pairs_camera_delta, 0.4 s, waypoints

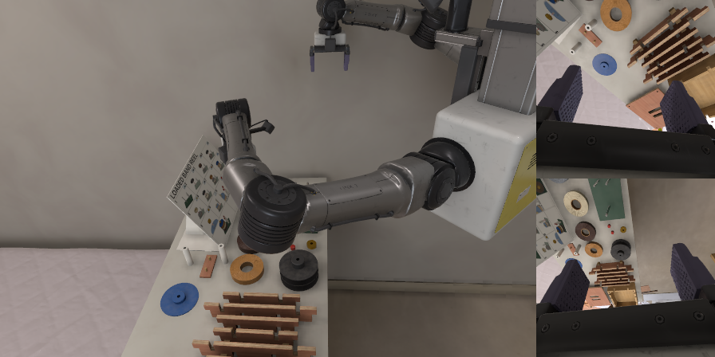R 197 -364 1160, 7 83 56, 99 0 -12, 94. L -68 -15 945, 7 76 65, 51 54 -68, 90. Base. Camera 987, -12 -80 -59

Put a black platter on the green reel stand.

R: position x=+0 y=+1 z=+0 | L: position x=+32 y=+45 z=+34 rotation rx=+4.8 ry=+29.3 rz=+35.1 grip=-22 | base forward=+0 left=+0 turn_left=+0.0
